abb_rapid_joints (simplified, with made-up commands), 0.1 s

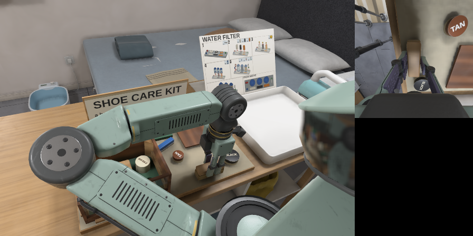R joints -41 109 69 139 62 89 3, 464 -166 901, 0 0 -100, 97 -25 0, 29. Torso joints 591. Base. Camera 201 199 1458, 59 -48 -65, -59 -81 6
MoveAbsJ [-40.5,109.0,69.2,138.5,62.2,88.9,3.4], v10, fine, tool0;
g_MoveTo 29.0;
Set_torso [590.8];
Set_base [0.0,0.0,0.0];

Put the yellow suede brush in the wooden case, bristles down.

MoveAbsJ [-41.0,109.5,67.2,137.7,60.5,90.0,3.9], v80, fine, tool0;
g_MoveTo 21.3;
Set_base [-0.1,0.1,0.0];
